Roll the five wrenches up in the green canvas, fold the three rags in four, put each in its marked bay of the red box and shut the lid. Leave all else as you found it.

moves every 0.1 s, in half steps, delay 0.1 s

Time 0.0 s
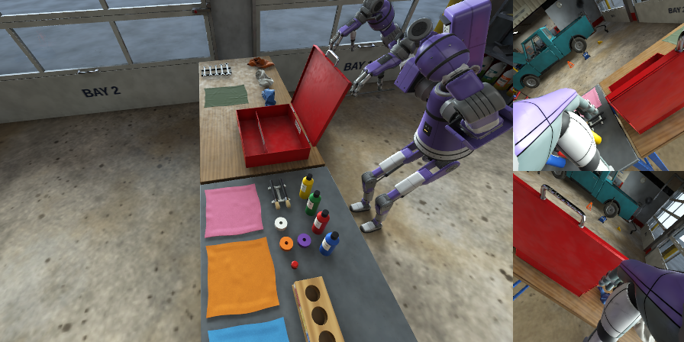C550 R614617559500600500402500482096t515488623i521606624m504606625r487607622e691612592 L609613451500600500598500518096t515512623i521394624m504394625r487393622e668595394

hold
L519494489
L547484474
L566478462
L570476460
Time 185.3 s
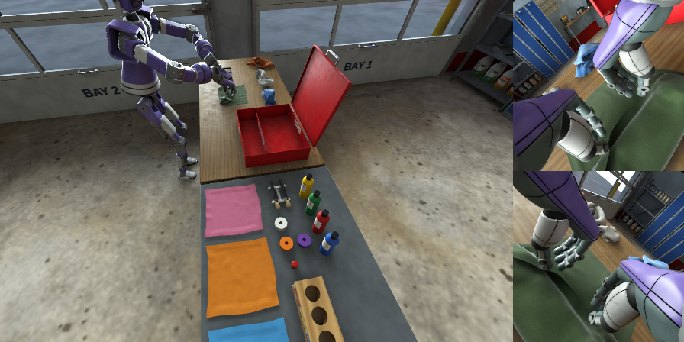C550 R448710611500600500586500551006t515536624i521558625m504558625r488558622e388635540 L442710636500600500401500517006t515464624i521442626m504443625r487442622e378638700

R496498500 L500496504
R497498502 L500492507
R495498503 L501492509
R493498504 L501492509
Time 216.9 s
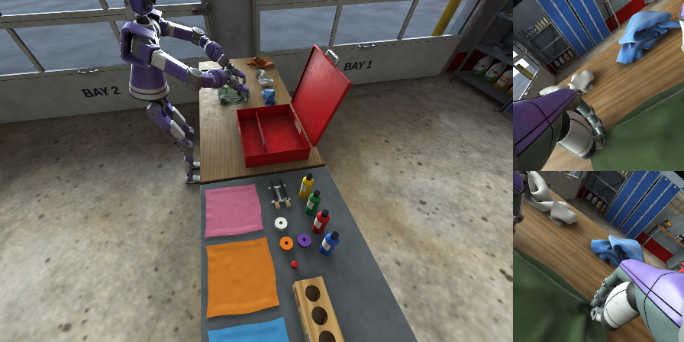C550 R474715603503600501598496518000t516543623i521556625m504555624r488553622e413642536 L466715651503600500402503482000t515455621i521442624m504445623r488446621e388641695

Rm500495498 L498510501
Ri498487495 Lr500501500
Lt503483492
R498508501m500495498
R497500499498500504500 L494500501500500504500
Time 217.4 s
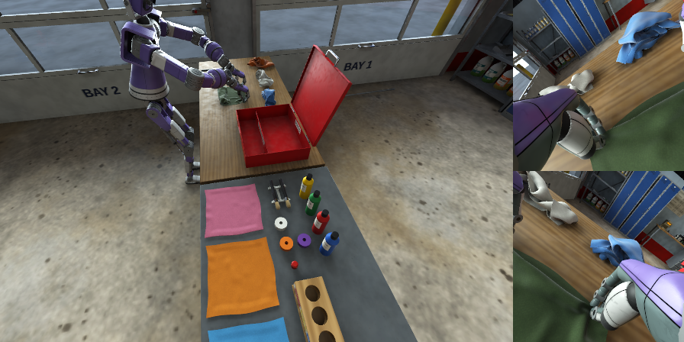C550 R474715603503600501598496518000t516543623i521555625m504554624r488552622e413642536 L466715651503600500402503482000t515455622i521443624m504445624r488446621e388641695

R495488499499500505500r500499500 L491488501
R493478500499500505500 L490476499500500504500
R494472501499500505500t502520491i499486494 L490470499500500504500i500512495
R492476498 L487474498
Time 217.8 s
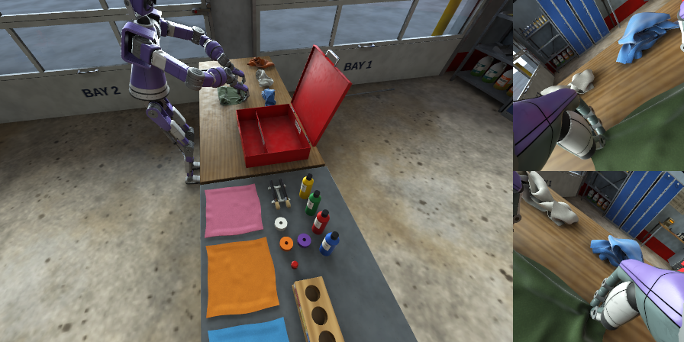C550 R473712603501600500598499518000t516543623i521556625m504554624r488551622e414641535 L465712651501600500402501482000t515455622i521443624m504445624r488446621e388639697

R490476499m500495498 L489476497
R487474498 L489476497
R487474498 L487474498
R489478497 L487476498
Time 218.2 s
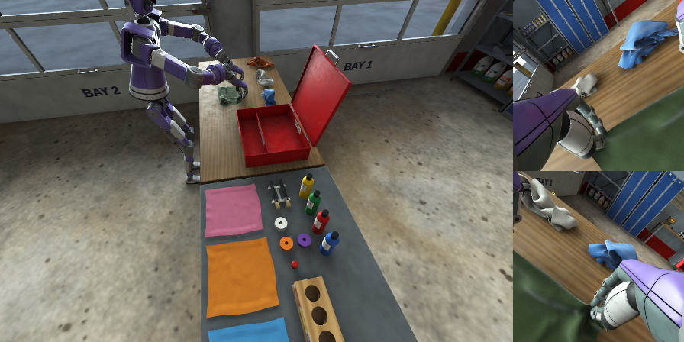C550 R471707603499600500598501518000t516543623i521556625m504553624r488551622e414638533 L463707651500600500402500482000t516455622i522443624m504445624r488446621e388636699

R488476500 L489476497
R483476499500502500500 L484478496500500500500e497484511
R479478496501500497500 L477480497501500497500
R476480496500500496500 L475478497
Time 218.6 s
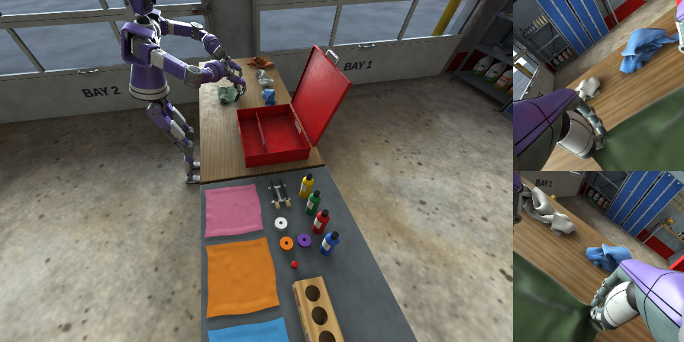C550 R467700602499600500598501517000t516543623i521556625m503553624r488551622e413636530 L459700650500600500402500482000t516455622i522443624m504445624r488446621e387633702

R474480495500500496500e497490483 L475480497501500497500
R475480497501500497500e497488483 L476480496500500496500
R475480497501500497500 L474480495501500497500
R472482496501500495500 L473482493502500496500
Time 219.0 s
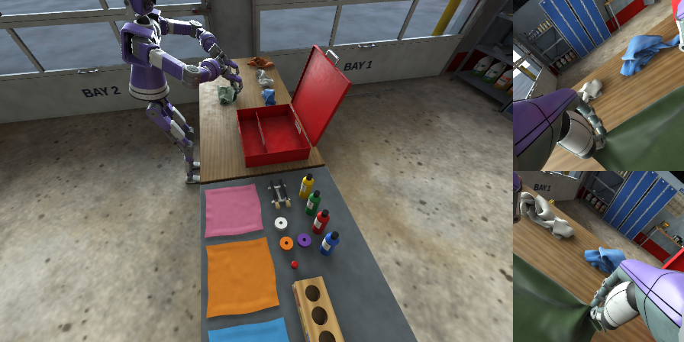C550 R462695601503600500598497517000t516543623i521556625m503553624r488551622e412634526 L454695650503600501402503482000t516455622i522443624m504445624r488446621e384632706

R466490495501500495500 L468490494501500495500
R466494495500500496500 L466494495500500496500
R466492495500500496500 L465492496501500495500
R466492495501500495500 L466492495501500495500
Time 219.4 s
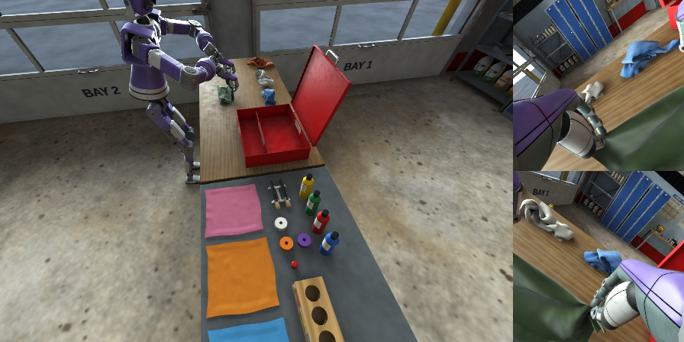C550 R455692600507600501598493518000t515543623i521556625m503553624r488551622e410634522 L447692648507600501402507482000t516455622i522443624m504445624r488447621e382632708

R465494493501500495500 L465494493501500495500e492498510
R466500495501500495500 L465500493501500495500
R464506494500500493500 L466504495500500493500
R465508496500500493500e489508490 L466508495502500492500
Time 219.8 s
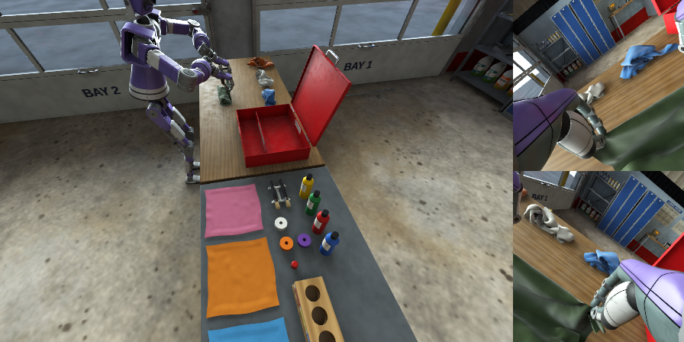C550 R448691599512599502598488517000t515543623i521556625m503553624r488551622e408635519 L440691647512599502402512483000t516455622i522443624m504445624r488447621e380633710

R465508496502500492500e489506490 L464508494502500492500
R466508495502500492500 L465510493502500492500
R465510493500500493500 L466512495502500492500
R468514494499500491500 L469512495502500492500
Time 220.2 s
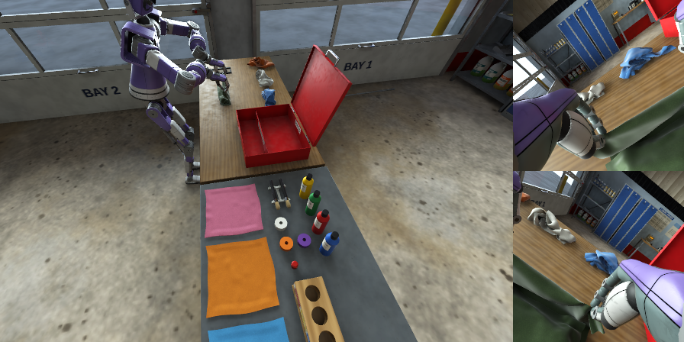C550 R441692598518598503597482517000t515543623i521556625m503553624r488551622e405637517 L433692646518598504403518483000t516455622i522443624m504445624r488447621e377636711

R471518494501500490500 L469516495502500492500
R472520496502500492500 L472518496501500490500
R472518496502500492500 L474520495502500492500e493518497
R472518496501500490500 L474520495502500492500e495518496
